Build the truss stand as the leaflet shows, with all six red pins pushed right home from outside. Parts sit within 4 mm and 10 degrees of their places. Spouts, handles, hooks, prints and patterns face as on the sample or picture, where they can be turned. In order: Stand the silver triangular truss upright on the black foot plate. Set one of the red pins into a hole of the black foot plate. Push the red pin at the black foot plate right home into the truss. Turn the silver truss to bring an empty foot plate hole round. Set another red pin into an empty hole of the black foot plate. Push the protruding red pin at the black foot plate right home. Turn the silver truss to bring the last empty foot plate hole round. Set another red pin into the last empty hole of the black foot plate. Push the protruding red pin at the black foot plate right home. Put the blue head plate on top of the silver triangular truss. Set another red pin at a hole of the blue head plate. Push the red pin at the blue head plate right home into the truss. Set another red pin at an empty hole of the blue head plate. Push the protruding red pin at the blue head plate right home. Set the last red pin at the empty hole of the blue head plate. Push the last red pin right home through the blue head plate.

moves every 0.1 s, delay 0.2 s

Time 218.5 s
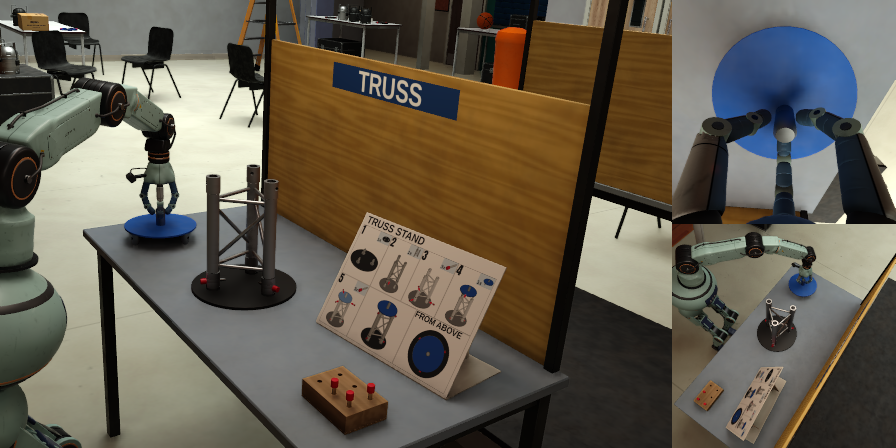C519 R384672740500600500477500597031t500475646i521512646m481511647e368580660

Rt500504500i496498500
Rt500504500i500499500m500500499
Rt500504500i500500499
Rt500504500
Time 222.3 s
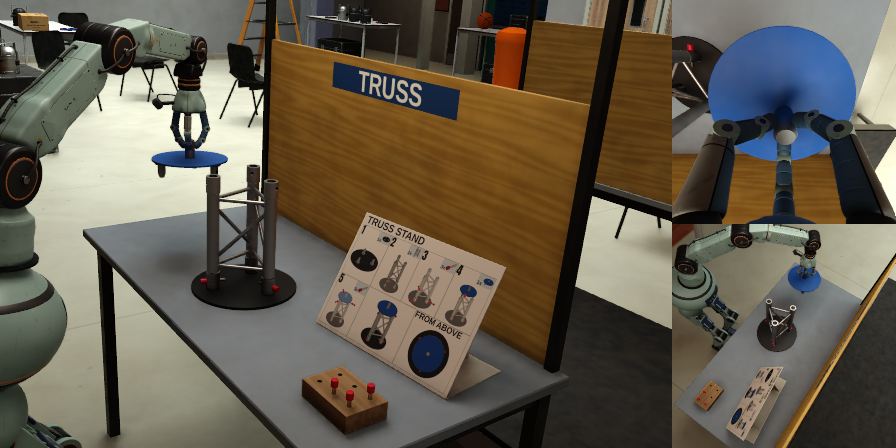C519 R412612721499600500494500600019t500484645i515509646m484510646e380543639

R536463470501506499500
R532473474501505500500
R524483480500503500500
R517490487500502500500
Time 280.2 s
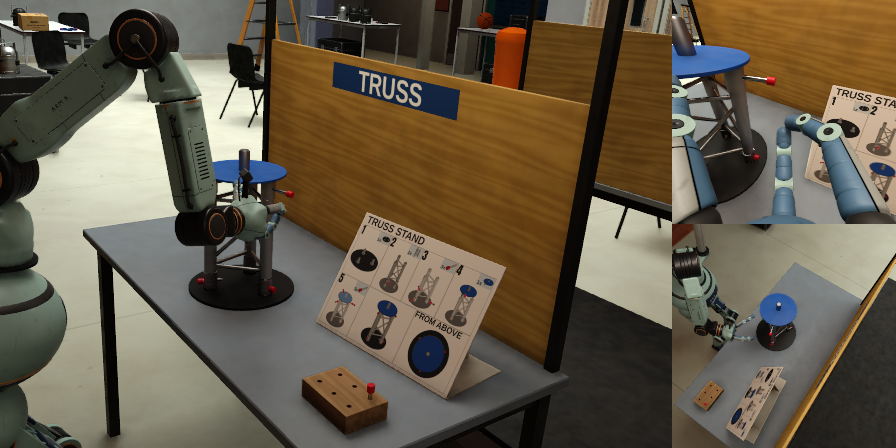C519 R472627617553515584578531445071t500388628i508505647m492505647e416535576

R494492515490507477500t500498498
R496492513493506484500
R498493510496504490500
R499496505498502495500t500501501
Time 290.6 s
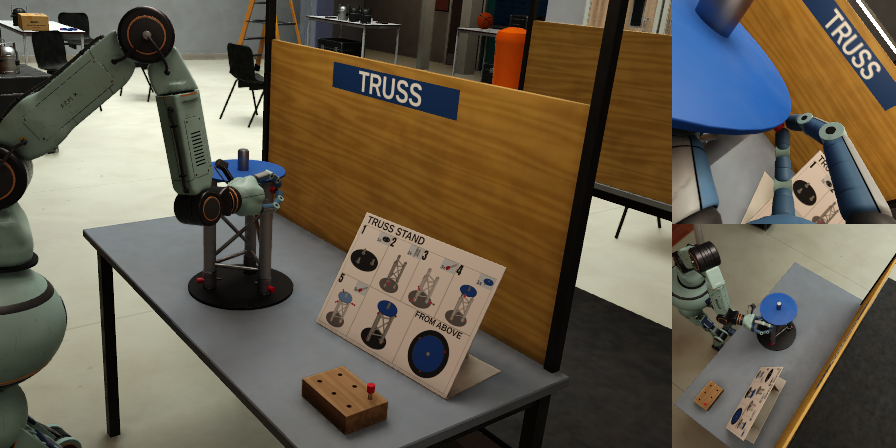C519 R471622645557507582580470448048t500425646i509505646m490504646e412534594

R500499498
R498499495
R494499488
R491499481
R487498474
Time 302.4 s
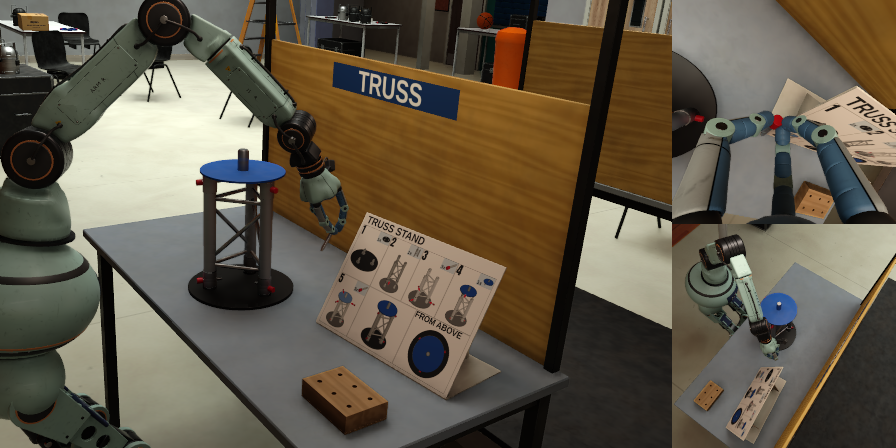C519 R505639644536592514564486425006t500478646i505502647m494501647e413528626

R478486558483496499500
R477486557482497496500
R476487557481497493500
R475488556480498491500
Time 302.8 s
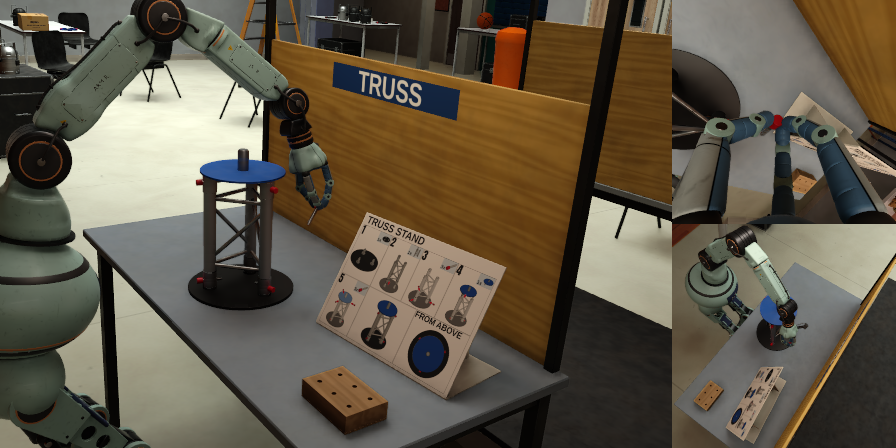C519 R497633666534594497570472434006t500478646i505502647m494501647e408529636

R473490555479499489500
R470490556479499486500
R466490554478499483500
R463491550477499481500
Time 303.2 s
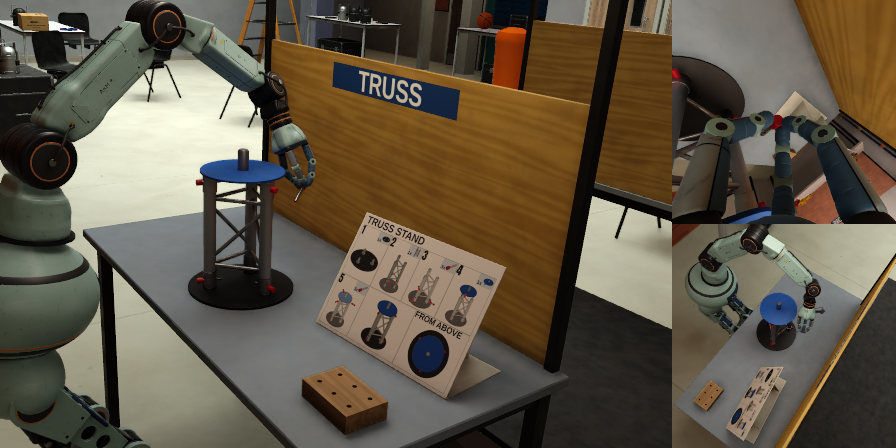C519 R485627693548581467566442452006t500478646i505502647m494501647e401538659

R461493541477499480500
R461495529478499479500
R465496514481499481500
R471497500485500485500
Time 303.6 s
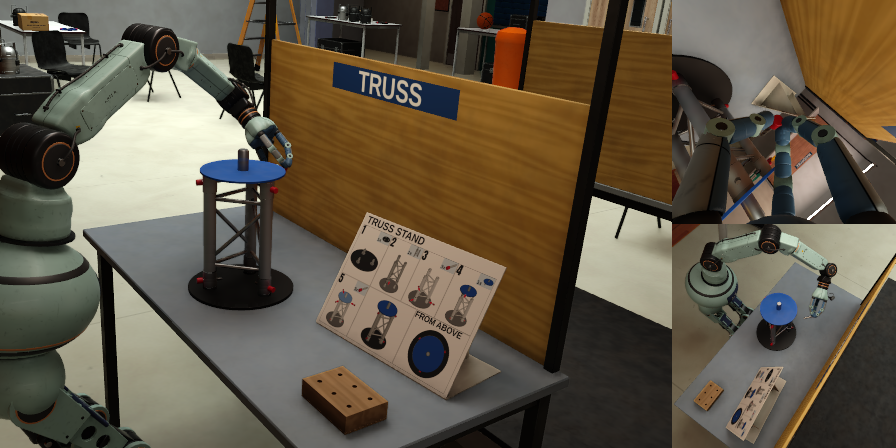C519 R472623711565555448549417474006t500478646i505502647m494501647e394550674

R480498489490500491500
R487500484494500495500
R494500485497501498500
R498501490
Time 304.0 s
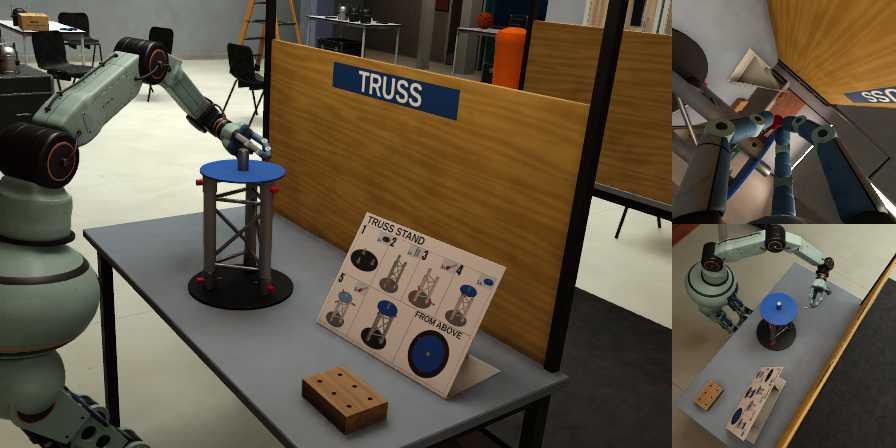C519 R458620712576525439528404496006t500478646i505502647m494501647e386556681

hold
hold
hold
hold
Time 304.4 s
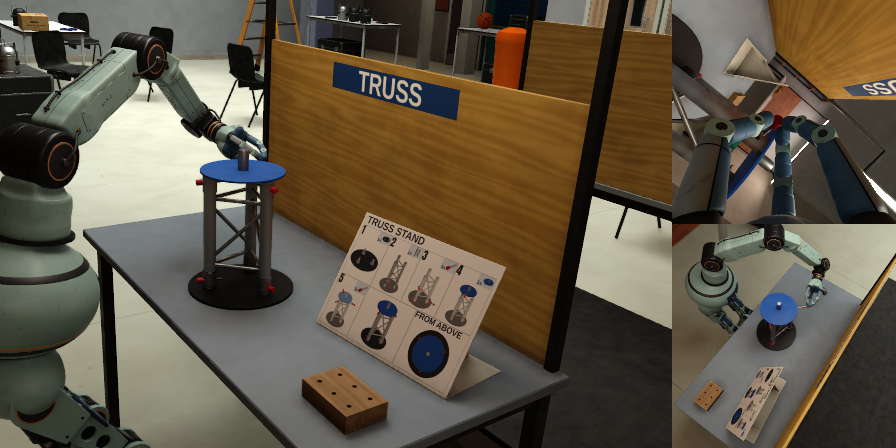C519 R457620709575523438527404498006t500478646i505502647m494501647e386555681

hold
R500500498
R501500495
R501500493500501500500
R500501491
R499501491500501500500
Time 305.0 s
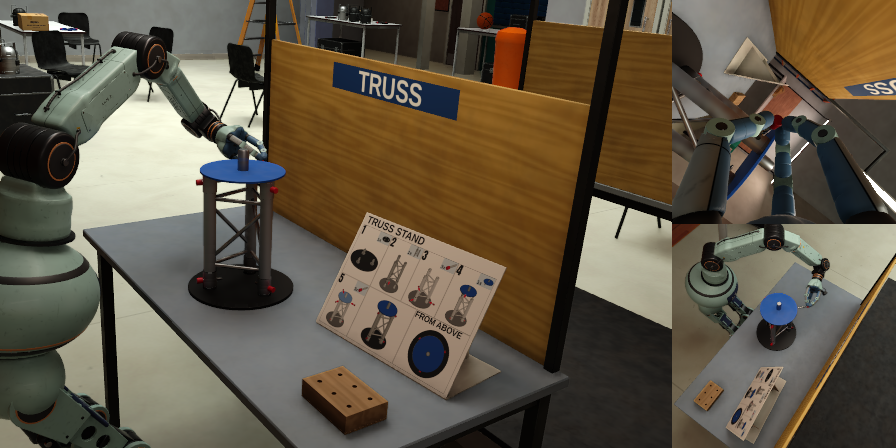C519 R457620708575523438527404498006t500478646i505502647m494501647e387554680

R499500492
R499500492
R499500492
R499500493
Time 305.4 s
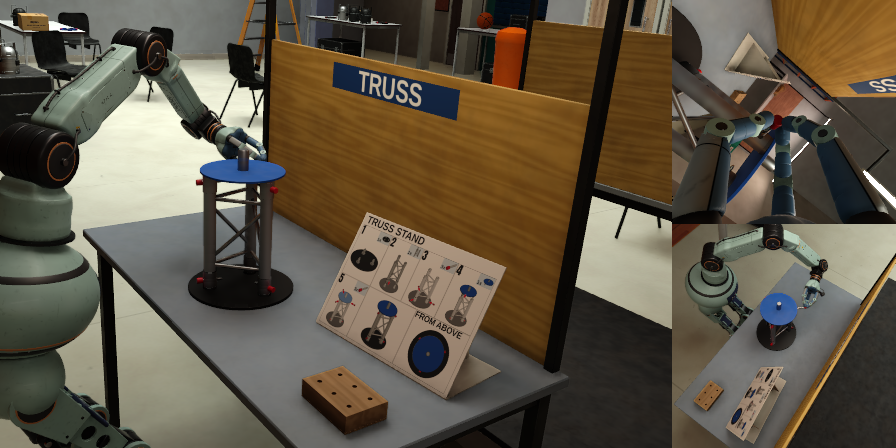C519 R457620704574523437527404497006t500478646i505502647m494501647e387552679

R499500494
R499500494
R500500494
hold
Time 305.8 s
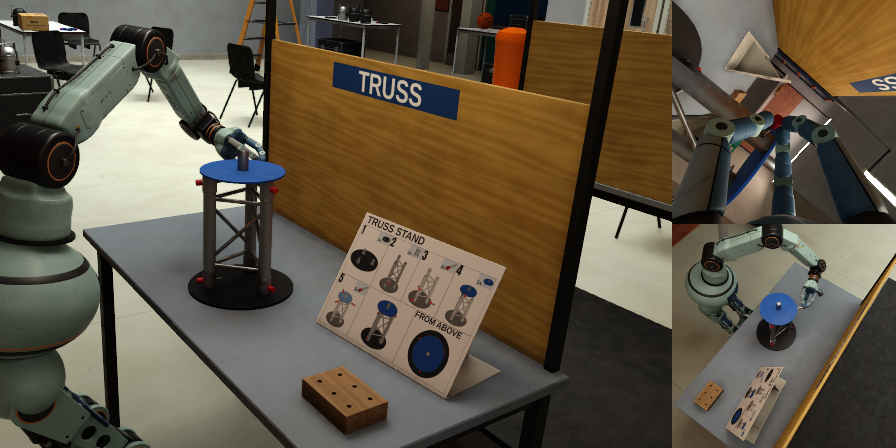C519 R457620701575523438527404497006t500478646i505502647m495501647e387550678

hold
R500500497
R500500498
hold
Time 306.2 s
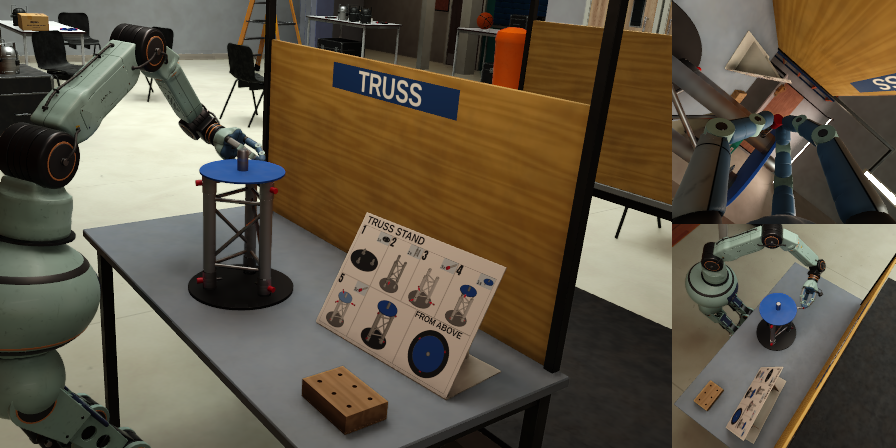C519 R457620701575523438527404497006t500478646i506502647m495501647e387550677

hold
Rt500491500i504503500m497504500
Rt500486503
Rt500486503i503503500m497504500
Rt500486502i501501500m498502500
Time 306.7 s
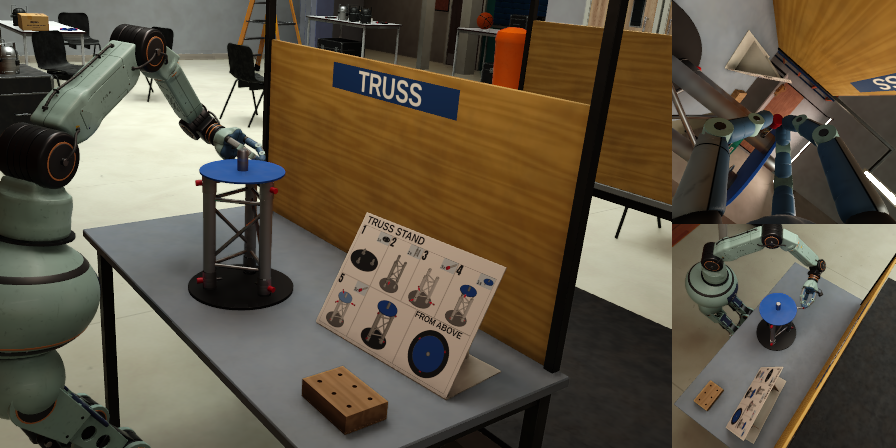C519 R457620701574523437527404497010t500475646i507503647m494502647e387550678

Rt500486501
Rt500486501
Rt500486500
Rt500486499
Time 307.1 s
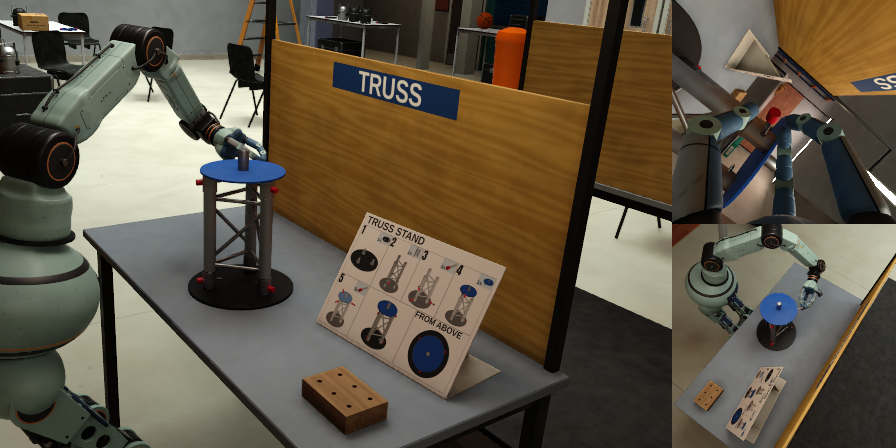C519 R457620701574523437527404497028t500454649i509505647m492505647e387550677

Rt500486499
Rt500486498
Rt500486497
Rt500486497
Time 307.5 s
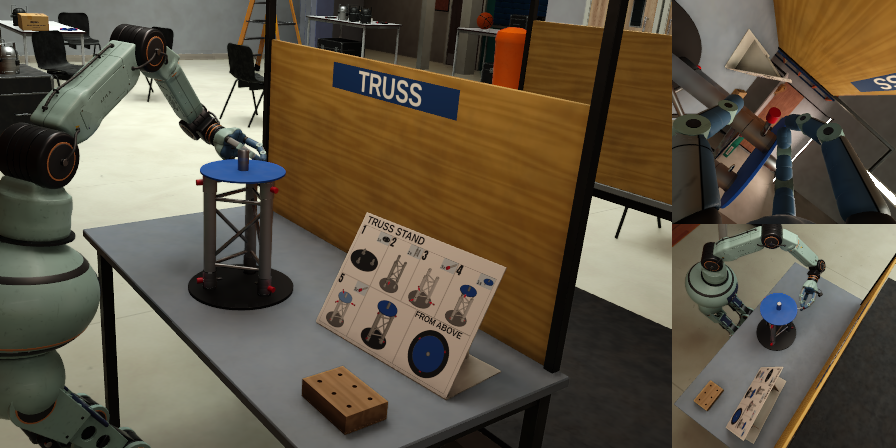C519 R457620701574523437527404497039t500437648i509505647m492505647e387550678

Rt500506500i494497500m505497500
R501502501t500516501
R502504501t500516500i495498499
R502504501t500510500
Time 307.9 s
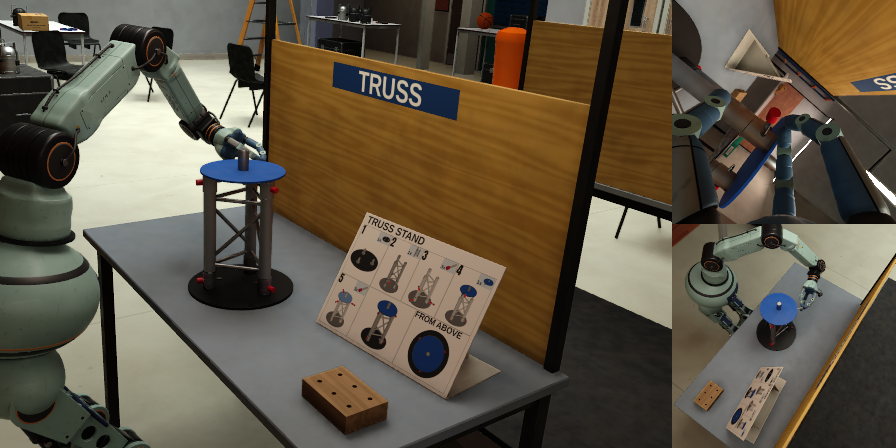C519 R457620701574523437527404497041t500431647i507504648m493504647e387550678

R502503501t500507500
Rt500506500
R501501500t500505500
Rt500505500
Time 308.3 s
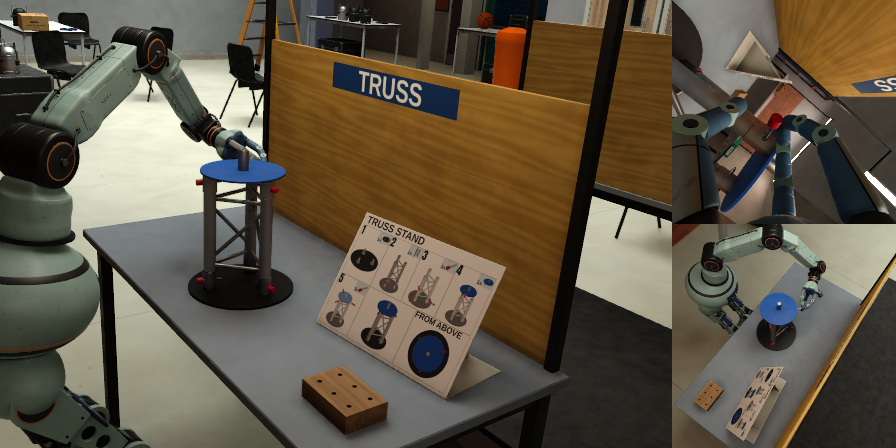C519 R458622701574523437527404497028t500447647i507503648m494503648e387551678

Rt500505500
Rt500505500
Rt500505500
Rt500505500
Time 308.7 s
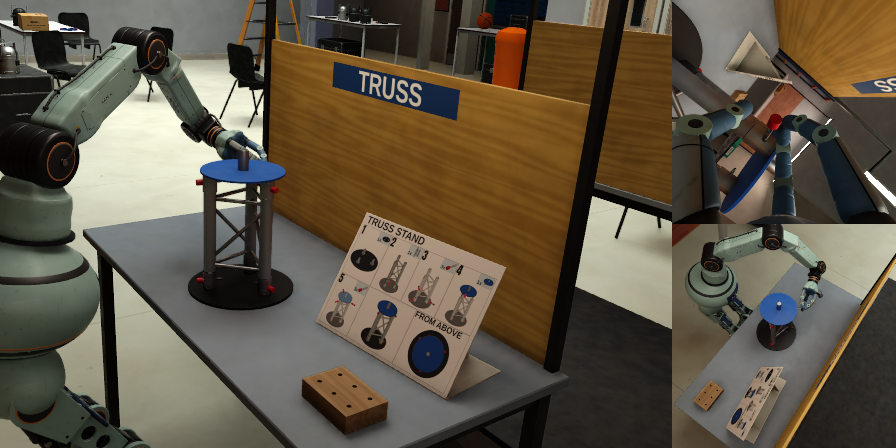C519 R458622701574523437527404497024t500453647i507503648m494503648e388551678

Rt500505500
Rt500505500
Rt500505500
Rt500505500
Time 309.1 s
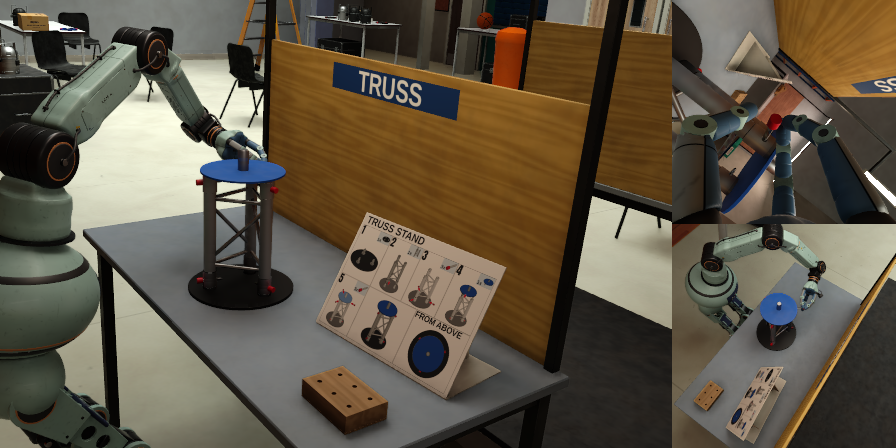C519 R458622701574523437527404497021t500458647i507503648m494503648e388551678

Rt500506500
Rt500506500
Rt500506500
Rt500506500
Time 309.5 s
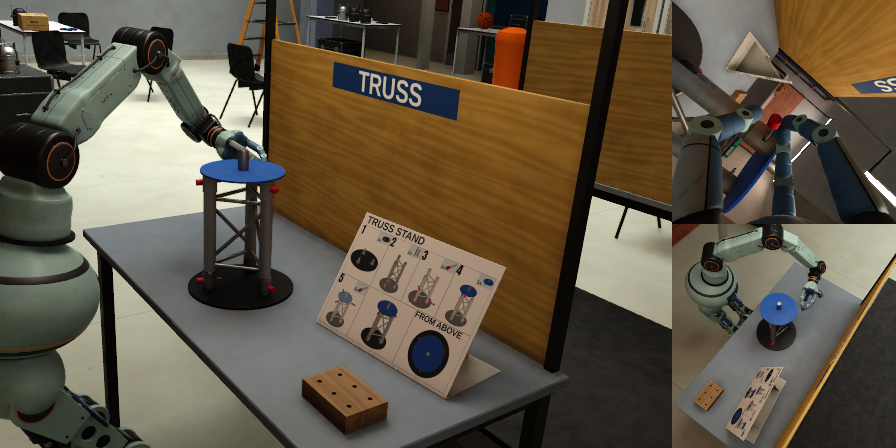C519 R458622701574523437527404497017t500465647i507503648m494503648e388551678

Rt500506500
Rt500506500
Rt500506500
Rt500502499i496499498m504499498
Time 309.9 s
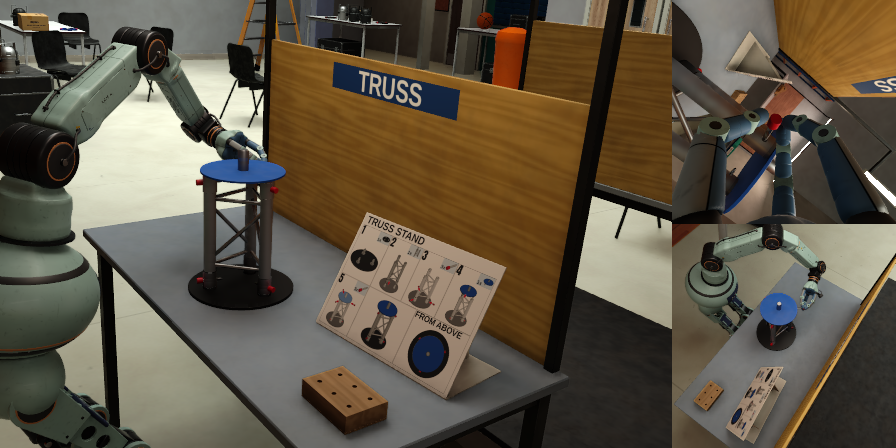C519 R458622701574523437527404497011t500473647i507503648m494503648e388551678

Rt500507497i489495493m512494493
Rt500512495i482491488m518490488
Rt500515493i478489484m522488484
Rt500514494
Rt500514494
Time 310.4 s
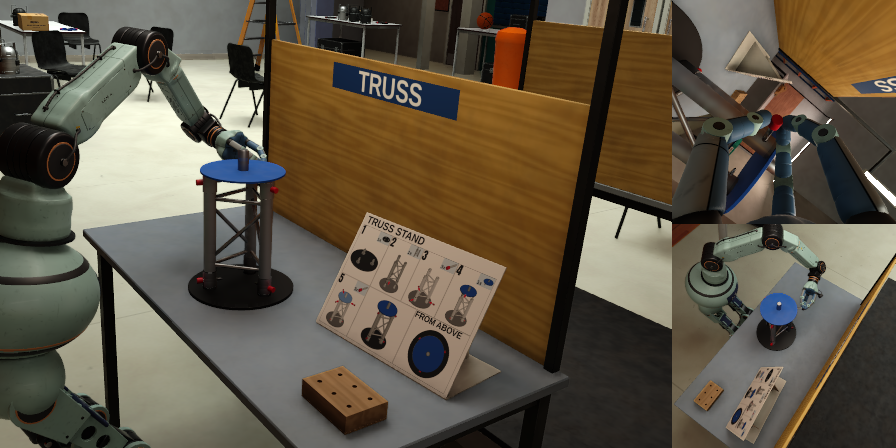C519 R458622701574523437527404497007t500476646i506501647m495502647e388551678

hold
R499500500501500499500
R499499500502500498500
R500498499504499497500
R500497499505499497500
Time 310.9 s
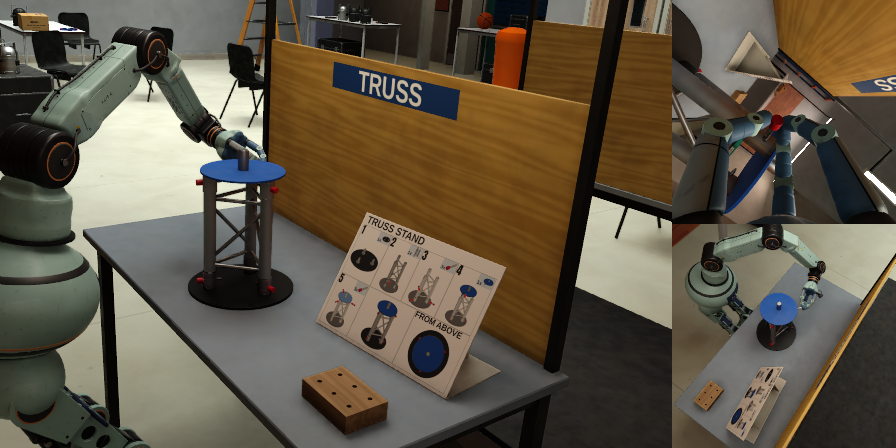C519 R458622701575523437526403496007t500476646i505501647m495502647e387551678

R499497498505499496500i479490486
R499497498505499496500
R500497497504500497500
R500498495503500498500
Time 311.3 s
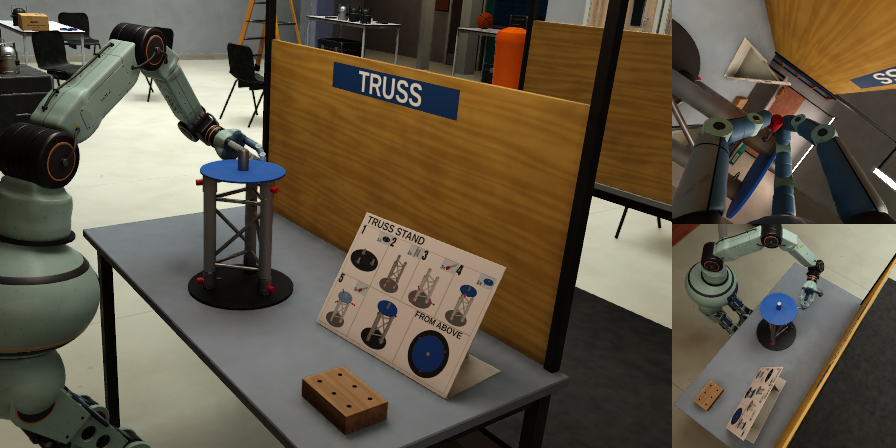C519 R457621701577523440521403490007t500476646i506501647m495502647e387549677

R499499494i478490485
R499500494
R499500494
hold
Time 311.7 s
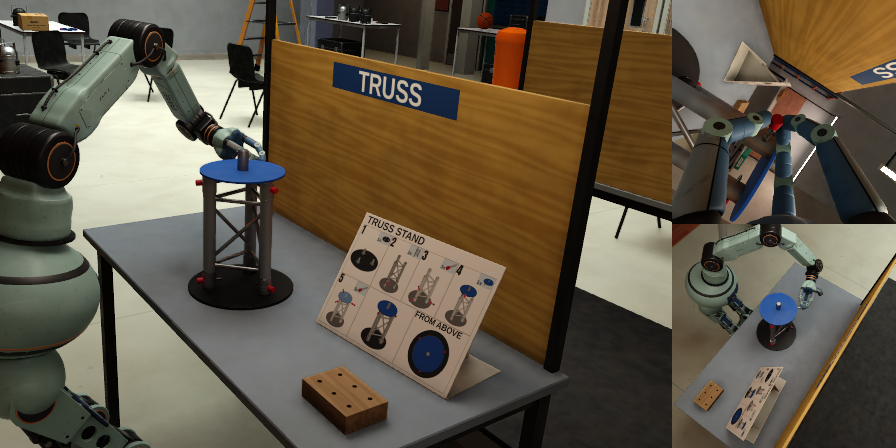C519 R457620699578523442519403486007t500476646i506500647m496502647e386547676

R500500495
R500500495
hold
hold
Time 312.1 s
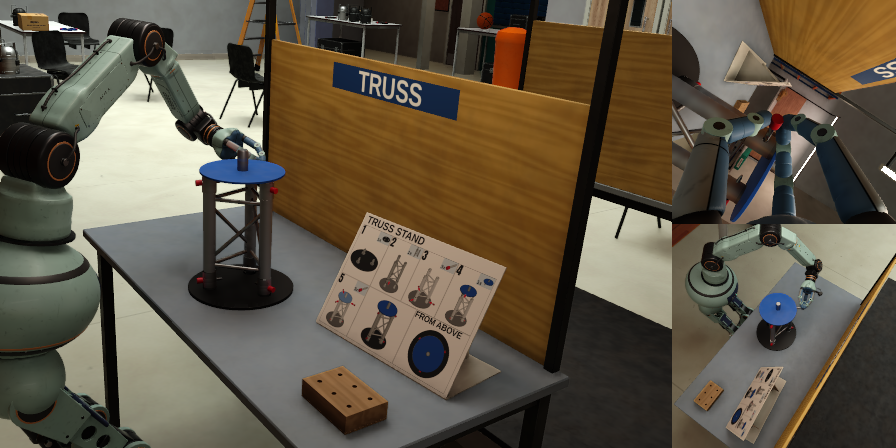C519 R457620699578523442519403486007t500476646i506500647m496502647e386546675

hold
R500499497t500512495i480492487m518490487
R499499499t500510497i483493490m515492490
Rt500508497i485495491m513493491
Rt500507498i487496493m512494493
Rt500506498i488496494m511495494
Rt500505498i488497494m510495494
Ri489497494m509495494
Ri489497495m509496495
Rt500498499i500503500m499502500
Rt500495501
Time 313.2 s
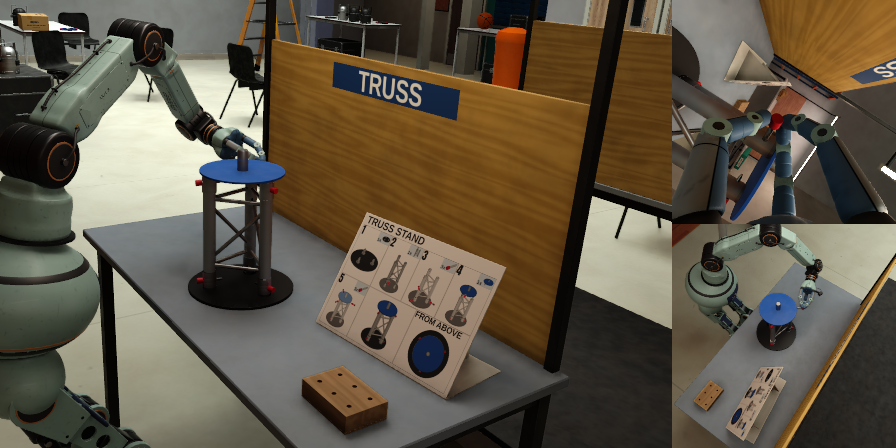C519 R457620699578523441519403486008t500475646i507501647m495502647e386546676

Ri500503500
Rt500495501i501502500m499501500
Rt500495501i501502500m499501500
Rt500495501m498501500
